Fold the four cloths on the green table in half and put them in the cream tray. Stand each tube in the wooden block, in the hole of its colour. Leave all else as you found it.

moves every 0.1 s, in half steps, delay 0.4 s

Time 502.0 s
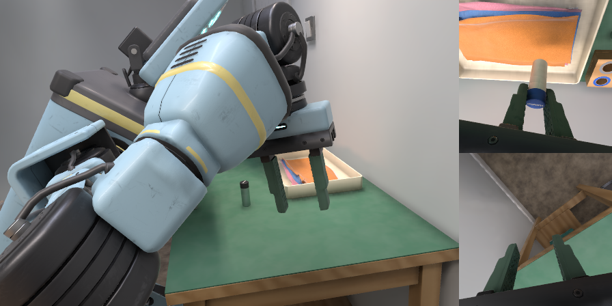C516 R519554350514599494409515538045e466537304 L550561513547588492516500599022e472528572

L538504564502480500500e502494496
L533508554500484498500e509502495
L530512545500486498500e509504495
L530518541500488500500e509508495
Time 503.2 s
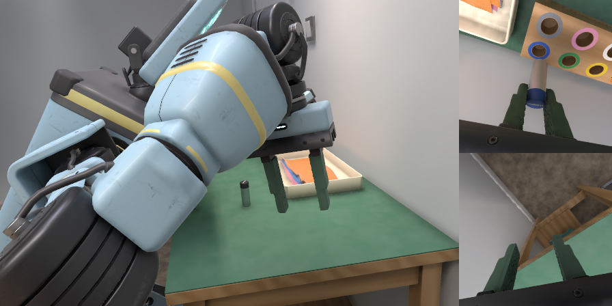C516 R519554350514599494409515538045e466537304 L572569549547588509480500598022e475533571

hold
hold
L500500500
L502502498
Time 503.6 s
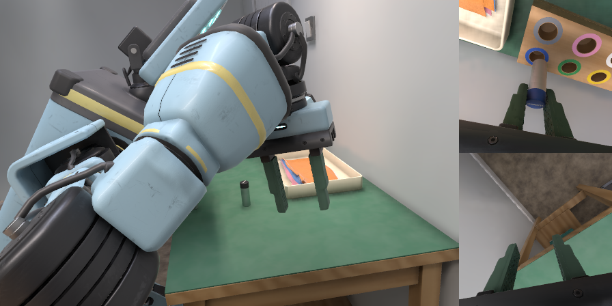C516 R519554350514599494409515538045e466537304 L572573549547588509480500598022e475535572

L504506496
L505508494502500500500
L503510494
L502510496
L502510498
L500508500
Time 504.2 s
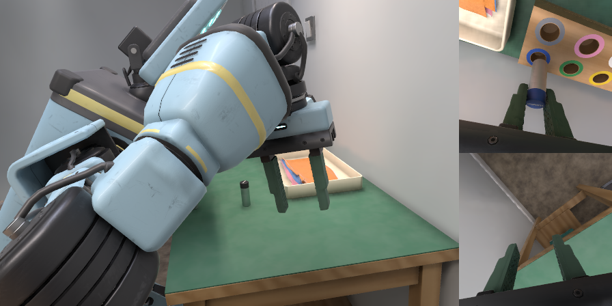C516 R519554350514599494409515538045e466537304 L573574549547588509480500598022e475535572

hold
hold
hold
L500500500
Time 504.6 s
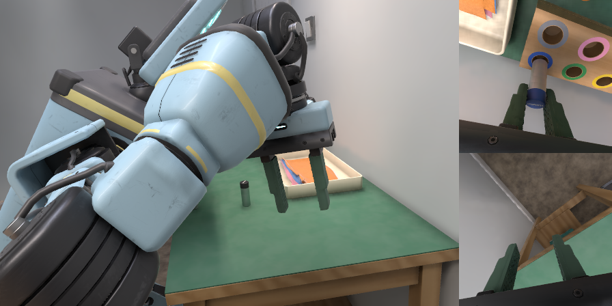C516 R519554350514599494409515538045e466537304 L573576548547588510480499598022e476535571

L500502500
L500504500
L500506500
L500508500
L500508500
L500510500
L500510500
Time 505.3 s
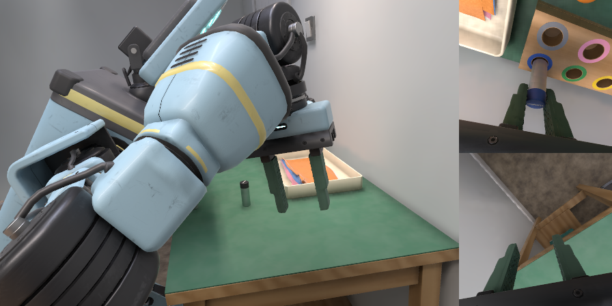C516 R519554350514599494409515538045e466537304 L573577548547588510480499598022e476536571

L500512500
L500512500
L500512500
L500508500
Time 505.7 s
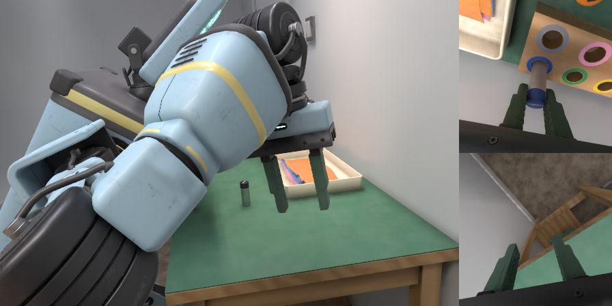C516 R519554350514599494409515538045e466537304 L573579548547588510480499598022e476537571

L500506500
L500504500
L500504500
hold
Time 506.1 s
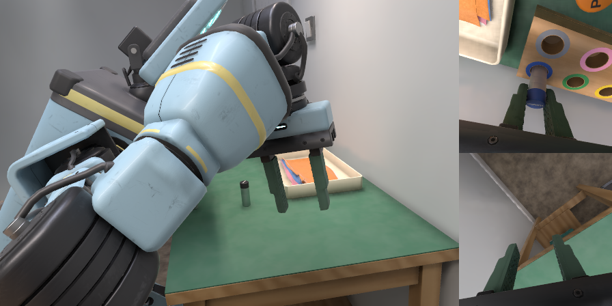C516 R519554350514599494409515538045e466537304 L573581548547588510480499598022e476538572

L500504500
L500506500
L500500500
hold
hold
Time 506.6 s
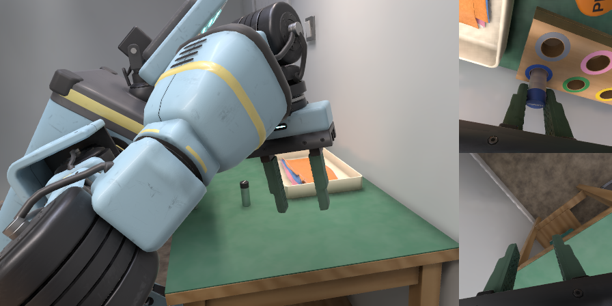C516 R519554350514599494409515538045e466537304 L573582548547588510480499598022e476538572

hold
hold
hold
L500500500500500500518
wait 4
L498494500
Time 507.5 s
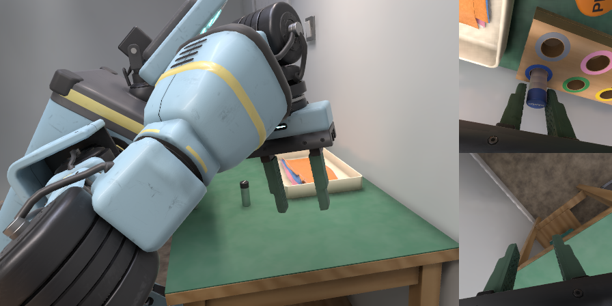C516 R519554350514599494409515538045e466537304 L573582548547588510480499598033e476538572

L496488500
L492480499
L490474499
L488470497
L490470497
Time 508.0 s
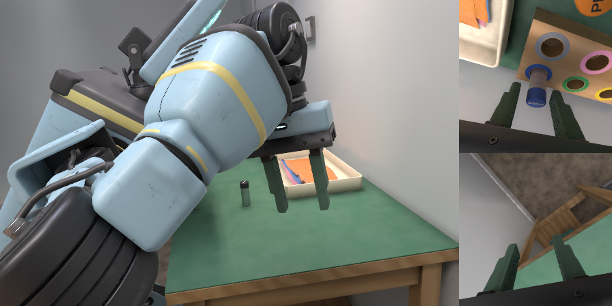C516 R519554350514599494409515538045e466537304 L573581548547588510480499598040e476538572

L492476499
L492484499
L496492500
hold
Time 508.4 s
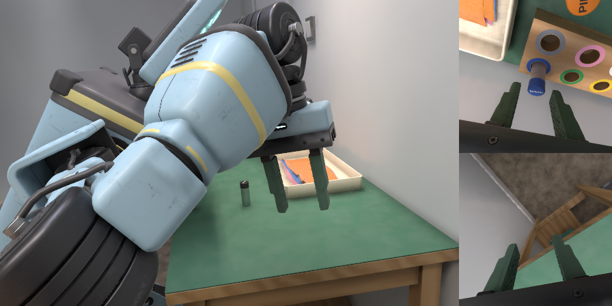C516 R519554350514599494409515538045e466537304 L571576547547588510480499598040e475536573

hold
L483492488500506500500
L464482476500512500500
L443470464498520498500
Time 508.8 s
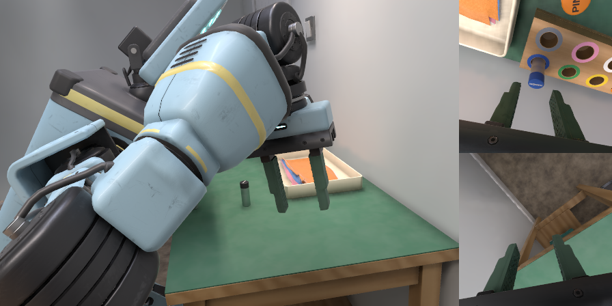C516 R519554350514599494409515538045e466537304 L570573547547588510480499598040e474535573

L430466453498526500500
L426472440500528500500
L431480431500530500500
L436492421500534502500e479490510
